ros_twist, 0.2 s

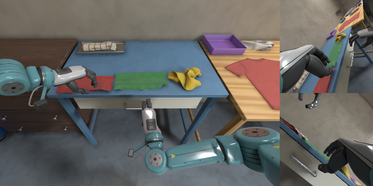R 511 -24 782, 80 6 -59, 59 4 81, 42, tips 15 18 124, 21 75 125, 4 75 125. L 529 190 906, 24 -24 -94, -67 66 -34, 20, tips 15 -29 124, 21 -64 125, 4 -64 125. Base. Head 0 49. Camera 185 0 1269, 66 0 -75, 0 -100 0

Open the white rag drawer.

right_twist: {linear: {x: 0.032, y: 0.076, z: -0.109}, angular: {x: 0.00, y: -0.23, z: -0.15}}
right_gripper: {position: 0.042}
right_thumb: {thumb_x: 0.000, thumb_y: 0.000, thumb_z: 0.000}
right_index: {index_x: 0.000, index_y: 0.000, index_z: 0.000}
right_middle: {middle_x: 0.000, middle_y: 0.000, middle_z: 0.000}
left_twist: {linear: {x: 0.000, y: 0.000, z: 0.000}, angular: {x: 0.00, y: 0.00, z: 0.00}}
left_gripper: {position: 0.020}
left_thumb: {thumb_x: 0.000, thumb_y: 0.000, thumb_z: 0.000}
left_index: {index_x: 0.000, index_y: 0.000, index_z: 0.000}
left_middle: {middle_x: 0.000, middle_y: 0.000, middle_z: 0.000}
cmd_vel: {linear: {x: 0.000, y: 0.000}, angular: {z: 0.00}}
head: {pan: 0.00, tilt: 0.00}
